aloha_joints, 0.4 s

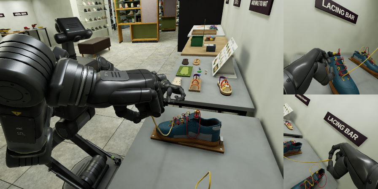R joints 100 47 -22 59 81 -93 -23, 591 -402 415, 34 29 -89, 76 47 45, 0, tips 18 38 106, 23 52 108, 7 45 63, -11 43 56, -22 42 51. L joints 42 36 -27 109 60 -39 43, 571 83 150, 21 -83 -51, -91 1 -41, 4, tips 18 -33 107, 18 -61 108, 6 -43 74, -10 -40 66, -21 -39 59. Torso joints 204. Base. Camera 668 -660 607, -31 82 -47, 94 32 -6
[0.725, 0.630, -0.468, 1.905, 1.045, -0.673, 0.747, 0.04, 0.018, -0.033, 0.107, 0.018, -0.061, 0.108, 0.006, -0.043, 0.074, -0.010, -0.040, 0.066, -0.021, -0.039, 0.059, 1.744, 0.820, -0.380, 1.034, 1.422, -1.616, -0.396, 0.00, 0.018, 0.038, 0.106, 0.023, 0.052, 0.108, 0.007, 0.045, 0.063, -0.011, 0.043, 0.056, -0.022, 0.042, 0.051, 0.204, 0.000, 0.000, 0.000]

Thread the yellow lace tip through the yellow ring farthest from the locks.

[0.725, 0.630, -0.468, 1.905, 1.045, -0.673, 0.747, 0.04, 0.018, -0.033, 0.107, 0.018, -0.061, 0.108, 0.006, -0.043, 0.075, -0.010, -0.040, 0.066, -0.021, -0.039, 0.060, 1.695, 0.831, -0.375, 1.102, 1.423, -1.597, -0.391, 0.00, 0.019, 0.046, 0.102, 0.021, 0.045, 0.103, 0.007, 0.045, 0.063, -0.011, 0.043, 0.056, -0.021, 0.042, 0.050, 0.204, 0.000, 0.000, 0.000]
